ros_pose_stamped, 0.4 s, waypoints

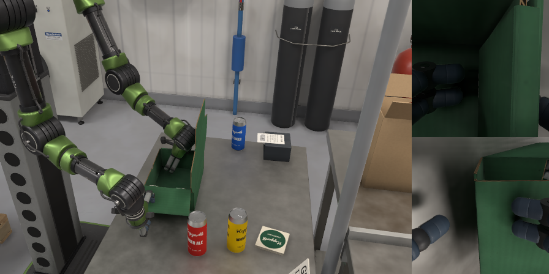R 438 -225 60, 0 79 -61, -9 60 79, 54, tips 0 -36 134, 12 35 135, -12 35 135. L 416 106 10, -42 6 -91, 0 100 6, 27, tips 0 23 130, 12 -21 131, -12 -22 131. Base. Camera 797 -1140 943, -16 84 -52, 98 19 1
right_pose: {position: {x: 0.4379, y: -0.2245, z: 0.0596}, orientation: {x: -0.041, y: 0.896, z: 0.443, w: 0.020}}
right_gripper: {position: 0.0543}
right_thumb: {thumb_x: 0.0000, thumb_y: -0.0364, thumb_z: 0.1338}
right_index: {index_x: 0.0115, index_y: 0.0347, index_z: 0.1346}
right_middle: {middle_x: -0.0115, middle_y: 0.0354, middle_z: 0.1353}
left_pose: {position: {x: 0.4160, y: 0.1062, z: 0.0100}, orientation: {x: 0.007, y: -0.977, z: -0.031, w: 0.212}}
left_gripper: {position: 0.0275}
left_thumb: {thumb_x: 0.0000, thumb_y: 0.0228, thumb_z: 0.1296}
left_index: {index_x: 0.0115, index_y: -0.0212, index_z: 0.1306}
left_middle: {middle_x: -0.0115, middle_y: -0.0223, middle_z: 0.1305}
base: {forward: 0.0000, left: 0.0000, turn_left: 0.000}

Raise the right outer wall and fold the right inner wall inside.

right_pose: {position: {x: 0.4343, y: -0.1539, z: 0.0796}, orientation: {x: -0.040, y: 0.891, z: 0.452, w: 0.022}}
right_gripper: {position: 0.0547}
right_thumb: {thumb_x: 0.0000, thumb_y: -0.0366, thumb_z: 0.1339}
right_index: {index_x: 0.0115, index_y: 0.0357, index_z: 0.1352}
right_middle: {middle_x: -0.0115, middle_y: 0.0352, middle_z: 0.1349}
left_pose: {position: {x: 0.4136, y: 0.1075, z: 0.0062}, orientation: {x: 0.009, y: -0.976, z: -0.027, w: 0.218}}
left_gripper: {position: 0.0319}
left_thumb: {thumb_x: 0.0000, thumb_y: 0.0228, thumb_z: 0.1297}
left_index: {index_x: 0.0115, index_y: -0.0206, index_z: 0.1301}
left_middle: {middle_x: -0.0115, middle_y: -0.0317, middle_z: 0.1363}
base: {forward: 0.0003, left: -0.0002, turn_left: 0.000}
